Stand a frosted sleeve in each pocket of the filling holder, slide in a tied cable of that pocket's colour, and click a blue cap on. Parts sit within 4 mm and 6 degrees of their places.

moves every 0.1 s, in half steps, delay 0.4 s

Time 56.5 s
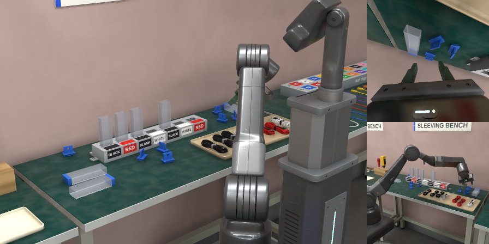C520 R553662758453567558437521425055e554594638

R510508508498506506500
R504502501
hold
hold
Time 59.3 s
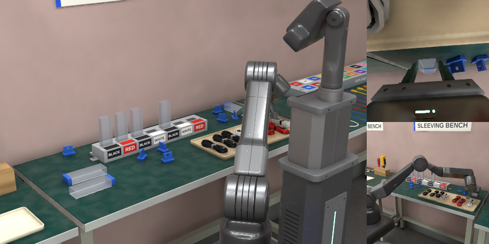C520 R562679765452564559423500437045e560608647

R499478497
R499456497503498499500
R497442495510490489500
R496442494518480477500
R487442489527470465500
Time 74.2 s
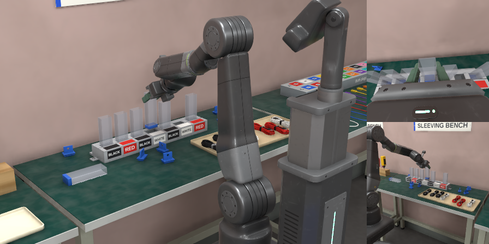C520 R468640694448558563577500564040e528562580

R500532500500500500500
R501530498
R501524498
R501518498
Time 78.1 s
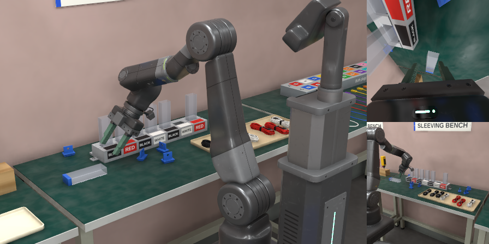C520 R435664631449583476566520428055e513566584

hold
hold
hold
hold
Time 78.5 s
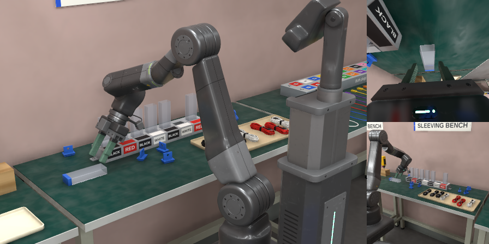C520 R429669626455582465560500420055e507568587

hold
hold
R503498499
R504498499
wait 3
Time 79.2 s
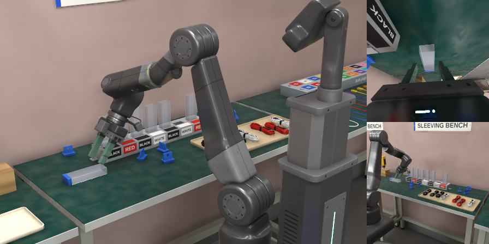C520 R429669626454582465561500420055e507568587

R501514498
R499532496
R499542496
R501542498
R502532501500500500500
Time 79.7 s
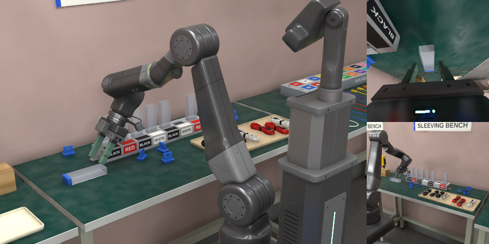C520 R429670626454582465561500420055e507569588

R503518499
R503506499
hold
hold
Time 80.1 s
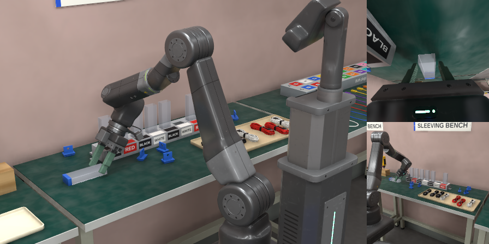C520 R429678626454582465561500420055e504570590

R500498500500500500483
hold
hold
hold
hold
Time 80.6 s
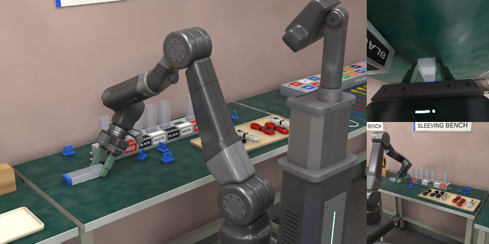C520 R429680626455582465561500421055e502571591

hold
hold
hold
R503478499
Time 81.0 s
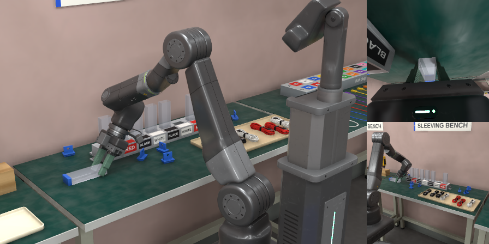C520 R429680626455582465561500421040e502571591

R504458499502500501500
R523450501508496507500
R544454506517492512500
R568448523531484521500
R585442541544478525500
R592438558554476527500
R591436569562476523500
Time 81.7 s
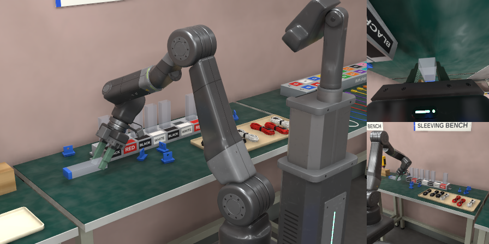C520 R432672626452582468562505422040e510567586

R590436577568478519500
R588438583570480513500
R586440588570482505500
R585440592570482498500
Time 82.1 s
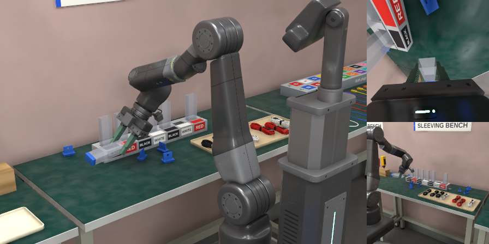C520 R447661634442580484568537437040e524562578

R584444596570482492500
R584448600570484486500
R583456604568484479500
R580464607566484474500
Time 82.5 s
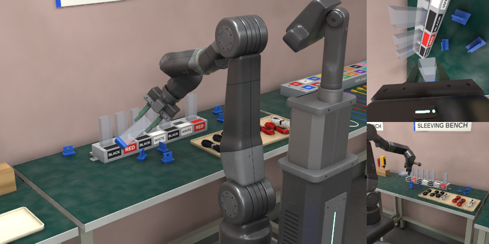C520 R469646654434573517571568481040e537559566

R576478614560486467500
R569490616555486463500
R549510611547482461500
R524526603540480463500
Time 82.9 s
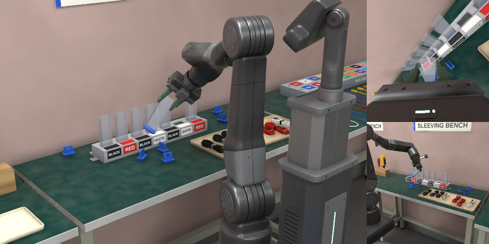C520 R487636676438564544577558524040e539559567

R494532587532478468500
R472528571523480476500
R467518548516486484500
R473508529509492492500
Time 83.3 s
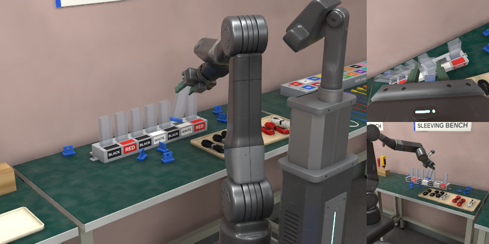C520 R499635700447559560583522551040e536561581

R485500512
hold
hold
hold
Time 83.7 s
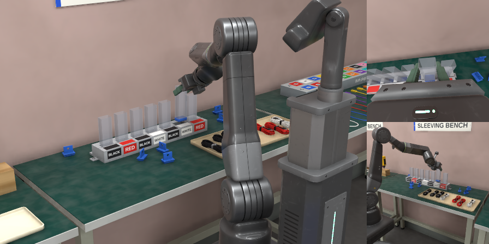C520 R494640713448558563577501563040e533565593

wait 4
R499498497
hold
hold
hold
R501512498502500501500
R498524499
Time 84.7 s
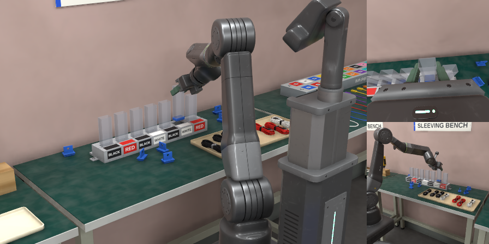C520 R493640714448558563577500564040e532565593

R498530499
R501530498
R501530498
R501530498
R501526498
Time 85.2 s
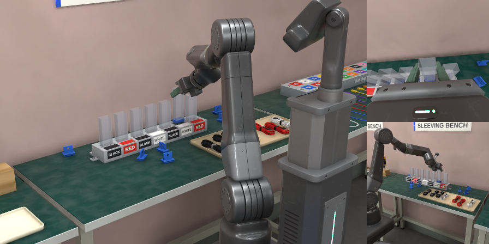C520 R493644714448557563577500564040e532566595

R501518498
R499508497
hold
hold
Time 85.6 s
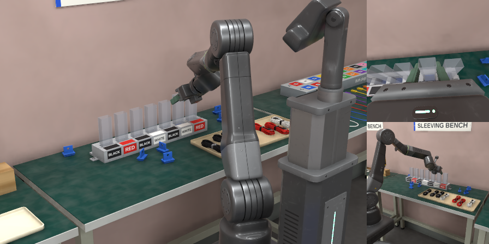C520 R493651715448557563577500564040e532567598

R501500498500498500509
hold
hold
hold
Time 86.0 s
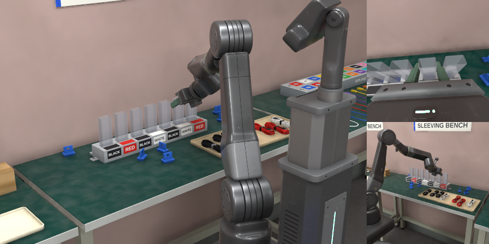C520 R493652715448557563577500564040e531567599

hold
hold
hold
hold
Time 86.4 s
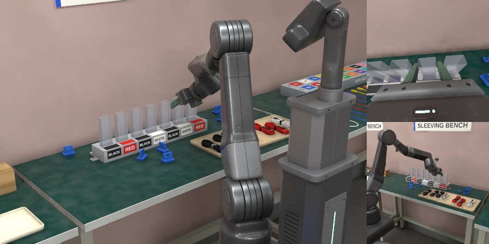C520 R493653715447557563577500564049e532567599

hold
hold
R510482484
R520466473499502502496
R533460465496508507500
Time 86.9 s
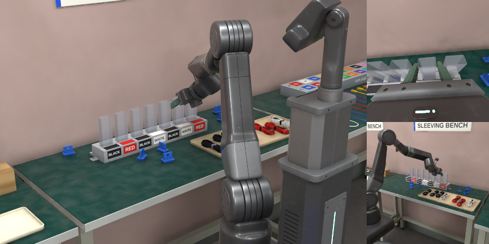C520 R493653715447557563577500564049e532567599

R542470463489514513500
R554484465477526526500
R565496469467536535500
R573504476461542540500
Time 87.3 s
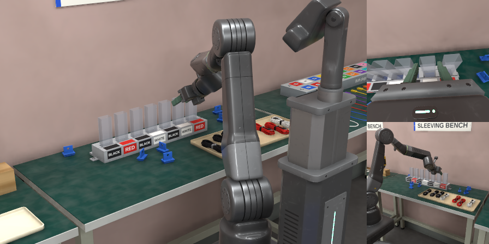C520 R497647710447557563578503562049e534565593

R578508482458546543500
R580512487458548543500
R582514490460548544500
R580516493462548544500
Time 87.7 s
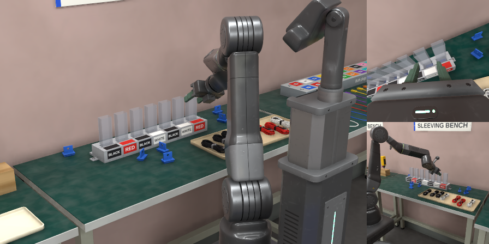C520 R510646704449559563586534538045e538562586

R580516495462548544500
R579516497462550544500
R578516499462550544500
R578518501462550544500
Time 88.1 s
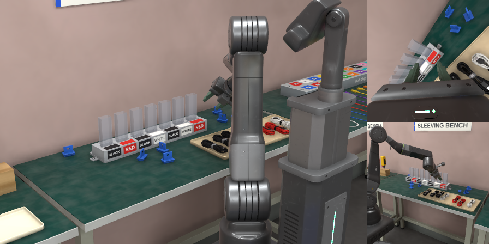C520 R528649702452562562575566492045e542562587

R580518502464550545500
R579518503464550545500
R578518505464550545500
R578518505466550545500
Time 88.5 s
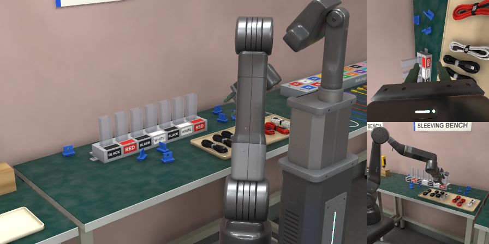C520 R545653702454564562539577449045e547564591

R578518505468550546500
R580520508467550548500
R579520510467550548500
R579520510467548548500
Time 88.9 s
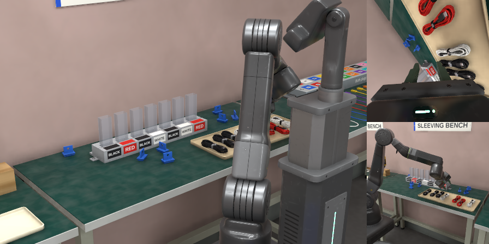C520 R563657703455565561490564424045e554567597

R576520511468546546500
R570520511472540539500
R558520509476534532500
R542520506484524522500
